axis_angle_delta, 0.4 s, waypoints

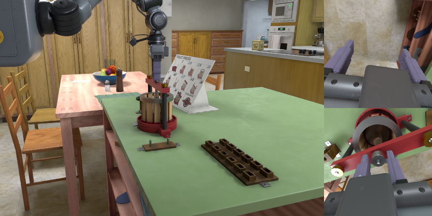R 35 -569 206, -1 1 -100, -100 4 1, 36. L 387 63 298, 0 0 -100, 0 -100 0, 94. Base. Camera -1043 -419 380, 95 -15 -27, -16 -99 0

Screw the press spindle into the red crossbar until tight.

right position: -0.1 0.0 0.0; rotation: 0.07 0.03 -1.00 0.2; gripper: 2.8
left position: 0.0 0.0 0.0
base: -0.1 0.0 0.0
